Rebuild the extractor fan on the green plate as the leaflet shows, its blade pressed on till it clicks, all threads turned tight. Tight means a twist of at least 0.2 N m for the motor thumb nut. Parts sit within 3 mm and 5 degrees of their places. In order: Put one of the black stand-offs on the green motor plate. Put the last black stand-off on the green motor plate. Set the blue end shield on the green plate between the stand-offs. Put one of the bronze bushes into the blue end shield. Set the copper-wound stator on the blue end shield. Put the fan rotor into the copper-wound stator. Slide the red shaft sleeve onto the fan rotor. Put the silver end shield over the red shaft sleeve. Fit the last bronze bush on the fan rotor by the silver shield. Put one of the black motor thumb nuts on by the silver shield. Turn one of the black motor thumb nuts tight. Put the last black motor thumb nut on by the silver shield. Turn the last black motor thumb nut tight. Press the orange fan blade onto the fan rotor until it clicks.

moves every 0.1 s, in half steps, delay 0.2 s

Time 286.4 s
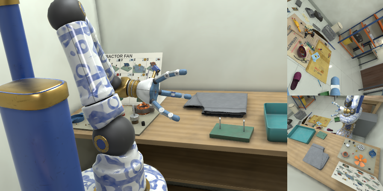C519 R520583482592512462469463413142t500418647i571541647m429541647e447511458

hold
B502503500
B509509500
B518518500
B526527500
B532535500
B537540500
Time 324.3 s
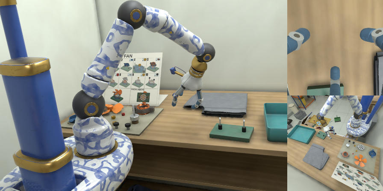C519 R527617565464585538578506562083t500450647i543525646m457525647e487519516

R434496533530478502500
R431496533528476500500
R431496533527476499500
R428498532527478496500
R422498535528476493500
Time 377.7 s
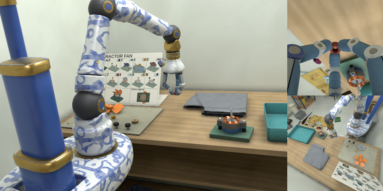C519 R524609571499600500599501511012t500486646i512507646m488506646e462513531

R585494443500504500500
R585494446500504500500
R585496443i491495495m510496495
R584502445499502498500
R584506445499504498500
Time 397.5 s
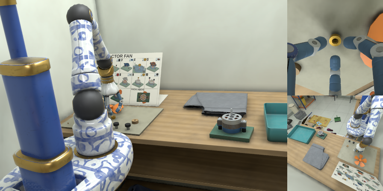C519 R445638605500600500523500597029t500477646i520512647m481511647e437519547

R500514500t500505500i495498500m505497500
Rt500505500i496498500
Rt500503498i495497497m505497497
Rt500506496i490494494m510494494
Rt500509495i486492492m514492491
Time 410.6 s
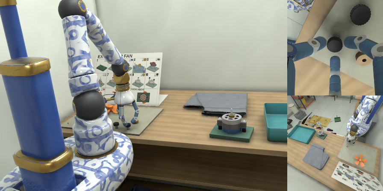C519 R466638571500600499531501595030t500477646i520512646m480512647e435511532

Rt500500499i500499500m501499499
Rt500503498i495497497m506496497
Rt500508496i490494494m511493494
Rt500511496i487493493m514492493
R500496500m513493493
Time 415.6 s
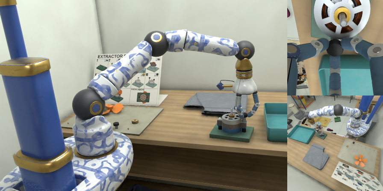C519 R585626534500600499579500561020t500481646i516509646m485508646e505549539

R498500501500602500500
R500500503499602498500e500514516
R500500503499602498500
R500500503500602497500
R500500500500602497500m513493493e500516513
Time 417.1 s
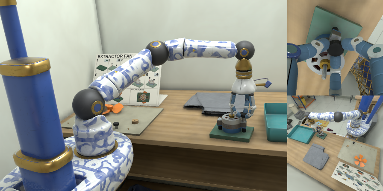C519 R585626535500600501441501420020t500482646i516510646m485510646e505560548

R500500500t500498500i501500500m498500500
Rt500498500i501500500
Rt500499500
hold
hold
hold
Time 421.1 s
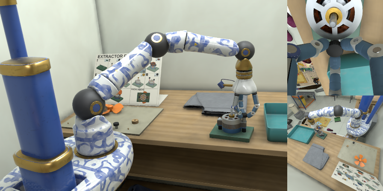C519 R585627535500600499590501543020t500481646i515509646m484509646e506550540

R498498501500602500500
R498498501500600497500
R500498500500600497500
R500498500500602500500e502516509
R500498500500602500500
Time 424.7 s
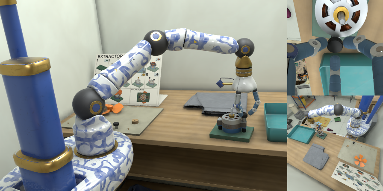C519 R585624535500600499566500575028t500478646i520511646m481511647e505548539

R501512502500474500500t500504500i496498500m504498500
R501504502500488500500
R500500500500498500500t500499500i496498500m504498500
R500500500500512500500t500502499i497498498m504498498
R500500500499548498500t500506497i492495495m508495495
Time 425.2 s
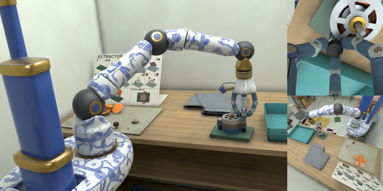C519 R585626535500600500529500596023t500480646i517510647m483510647e506548537

R500500500499584498500t500511496i488493493m512493493
R500498500500598500500t500510496m511492494
R500498500502600499500i488495494
R497498500500602497500e498514520
R498498501499602498500
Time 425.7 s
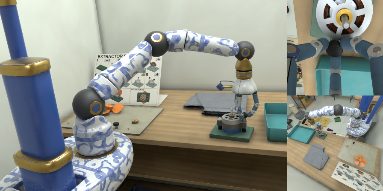C519 R585627535500600499574501567020t500481646i516508645m485509646e506550539

R500498500500600500500t500508496m511491493
R500498500502600499500
R498498501500602497500
R498498501499602498500e499514514
R500498500500600500500
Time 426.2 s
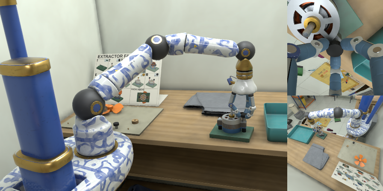C519 R585627534499600500597501477020t500481646i516509645m485509646e506553543

R498498501500600500500
R498498501499602498500
R498498501500602497500e499514514
R498496501500600497500
R498496501499600498500t500506498i491495496m508493495
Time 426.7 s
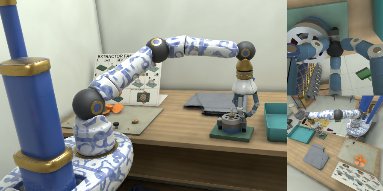C519 R585627534499600500535500406020t500482645i516509645m485510646e506557545

R498498501499600498500t500502500i497498499m503497499
R498498501500594500500t500499500i500501500m499500500e501514507
R500498500500558500500i501501500m499500500
R500498500500520500500t500499499m498500500
hold
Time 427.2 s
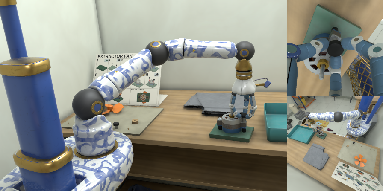C519 R585627535500600501444500417022t500481646i518509646m485510646e506560548

Ri499500499
R500498500500496500500
R500490500500484500500t500501500i498500499
R500482500500466500500
R500488500500436500500
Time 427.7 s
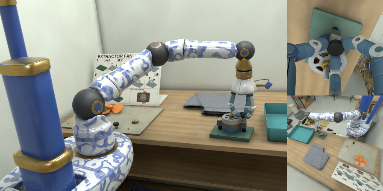C519 R585626535500600501438500422025t500480645i518510646m483510646e506561548

R500496500500408500500t500499501i501500500m499501500e501490494
R500498500500396500500t500498501m498501500
R500500500501396502500t500498501i502501501
R499500498500396503500t500498501i502501501e502490490
R502500499498394501500
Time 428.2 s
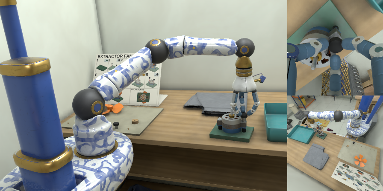C519 R585624535500600500500500400025t500480646i518510646m482511646e505557546

R500500500500396500500
R500498500501396502500t500499500e500488490
R500498500501396502500
R500500500500396503500
R500500500500396500500e500488490
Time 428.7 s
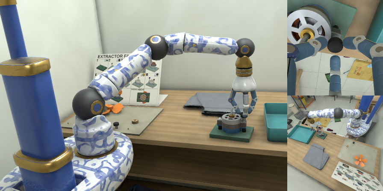C519 R585624535500600500584500446028t500478647i519511646m481511646e505554544

R500500500500394500500
R498498501500396503500
R500498500500396503500e501488489
R502500499501394502500
R500502500500400500500
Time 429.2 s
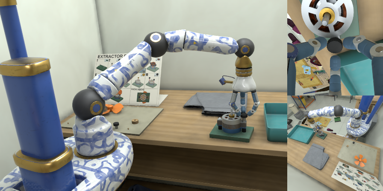C519 R585624535500600499591501542029t500477647i519511646m481511646e505550540

R499510498500426500500
R498516501500452500500t500503500i498499500m502499500
R501512502500474500500t500505500i496498500m504498500
R500504500500488500500t500505500
R500500500500500500500t500499500i496498500m504498500
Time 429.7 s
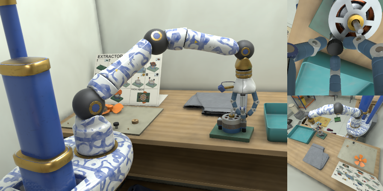C519 R585626535500600500534500594028t500478647i519511647m481511646e505547537

R500500500500512500500t500504498i496497498m504498498
R500500500500548500500t500508496i491494495m508495495e500512513
R500500500500584500500t500512495i487493493m512493493
R500498500499598498500i487493493m511492494
R500498500499600498500
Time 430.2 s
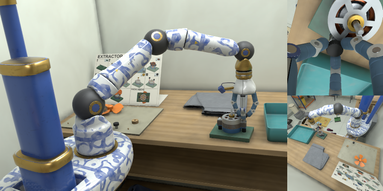C519 R585627535500600500545500589021t500481646i516509647m485510646e505548538

R500498500502602499500m510492494
R500498500502600499500t500510496e499516514
R498498501499600498500
R498498501499602498500
R500498500502602499500
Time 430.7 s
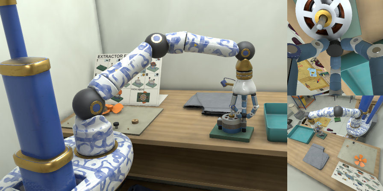C519 R585627534499600500599501515020t500482646i515509646m485510646e506552542

R500498500500602500500
R500498500499600498500e499516514
R498498501499600498500
R498498501499602498500
R500498500500600497500t500509496m511490494
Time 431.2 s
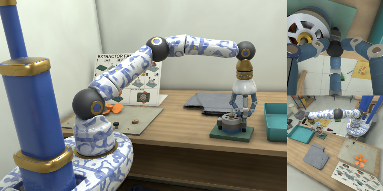C519 R585627535499600500568501427020t500482646i515509646m484510646e506556545

R500498500500602497500e499514511
R498498501500602500500t500507497i491494495m508493495
R498496501500602500500t500502499i497498499m503498499
R498496501499594498500t500499500i500501500m499500500
R498498501499558498500t500499500i501501500m499501500
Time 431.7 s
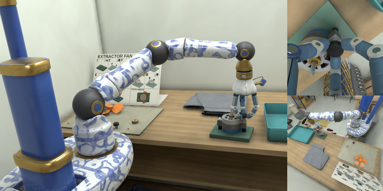C519 R585627535500600501478501403020t500482646i515510646m485510646e506559547

R500498500t500498500m498501500
Ri500501499m498501500
hold
R500498500500498500500
R500490500500484500500e503502500
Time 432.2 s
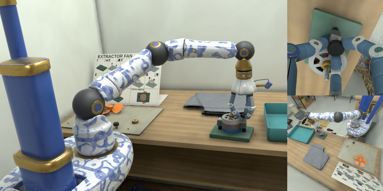C519 R585626535500600501437501422026t500479646i518511646m483512646e505560548

R500484500500466500500
R500488500500436500500t500499500i501500500
R499494498501408502500m499499500
R500498500500396503500t500499500e501490492
R500500500498396501500t500499500
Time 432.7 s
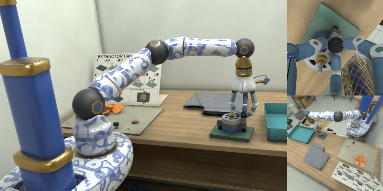C519 R585624535500600501471501404027t500479646i518511646m482512646e505559547

R500502500501396502500m499500500
R500500500501396502500i501500500e500488490
R500498500500398500500
R498498501500396500500
R499498498501396502500e500488490
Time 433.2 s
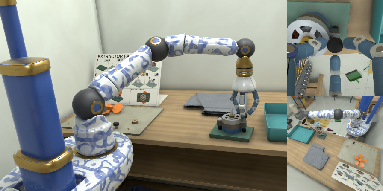C519 R585624535500600500565500424029t500478646i519511646m481511646e505555545

R500500500500394503500
R501500502498396501500
R502500499500396500500
R500500500501396502500e501490489
R500498500500396503500
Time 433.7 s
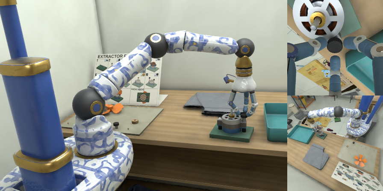C519 R585624535500600499599500514029t500478646i520511646m481511646e505551542

R499500498498396501500
R500500500500400500500
R500508500501424502500
R500518500500452503500t500502500i498499500m502499500e503506500
R500514500500474500500t500504500i496498500m504498500
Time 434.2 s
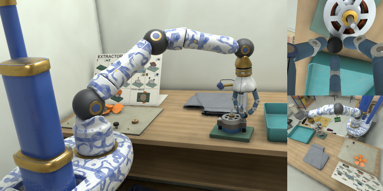C519 R585624535500600500546500589029t500478646i520511646m481511646e505547538

R498504501500488500500t500504500
R500498500500498500500t500499500i496498500m504498500
R501500502500512500500t500502499i498499499m502498499
R500500500499548498500t500506498i494496497m506496497
R500500500499584498500t500509496i492496495m508495495
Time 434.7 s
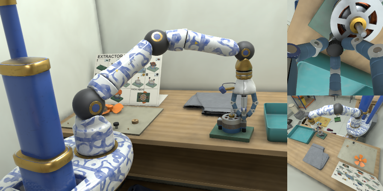C519 R585627535500600500531500595023t500479647i517510647m483510647e506548538

R500500500502600499500i491496495m509494495
R500498500502602499500t500508496i490495495m509493494
R498498501499600498500t500509496i489495495m510493494e498518520
R498498501499600498500t500510496i488494494m511492494
R500498500502600499500
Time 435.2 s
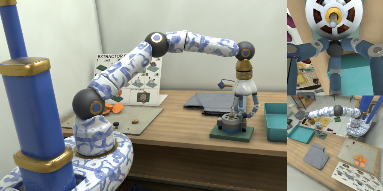C519 R585627534500600500591501542021t500481646i516509645m485509646e506550540

R500498500502600499500t500509496i489494495
R500498500499600498500
R500498500499602498500e499516514
R500498500499600498500
R498498501500602500500
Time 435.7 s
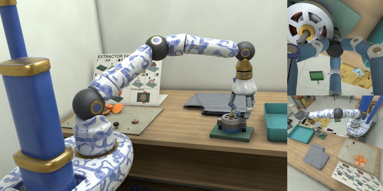C519 R585627535499600500586500450020t500482646i515509646m484510646e506554543

R498498501502602499500
R498498501500602497500e499514514
R498498501499602498500
R500498500499600498500t500507497i491495495m509493495
R500498500499600498500t500502499i497498498m503498498
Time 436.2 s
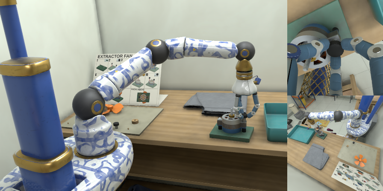C519 R585627535500600501506501400020t500482646i516509646m485510646e506558546

R498496501500594500500t500499500i501500500m499500500
R498498501500558500500t500499500i501501500m499501500e499510506
R500498500t500498500i500501500m498500500
R500498500500502500500
Rm499500500
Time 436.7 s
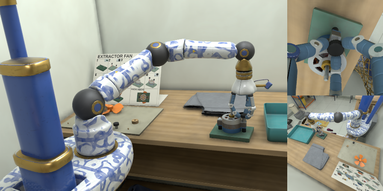C519 R585627535500600500438500422024t500480646i518510646m484511646e506561548

R500498500500498500500i499500499
R500490500500484500500
R500484500500466500500
R500488500500436500500
R499496498500408500500i501501500m499500500e503490495
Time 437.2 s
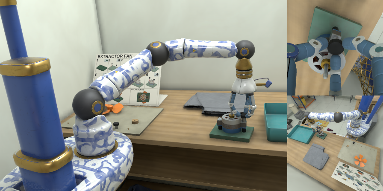C519 R585625535500600501444500417025t500479646i518511646m483511646e506560548

R499498498501398502500t500499501i502501501m498500501
R500500500501396502500
R500500500500394500500t500498501
R500498500500396500500t500499500e499488493
R500498500500396503500
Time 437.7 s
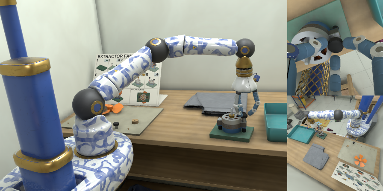C519 R585624535500600501530501405028t500478647i519511646m481511647e505557546

R500500500500396503500
R500500500500396500500e501490494
R500500500500396500500
R500500500501396502500
R502498499501394502500
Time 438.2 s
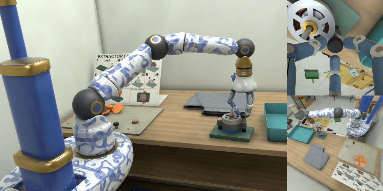C519 R585624535500600500596500474029t500477647i519511647m481511647e505553543

R500498500498396501500e500488490
R498500501498396501500
R500500500501396502500
R500500497501400502500e501490489
R500510500500424500500
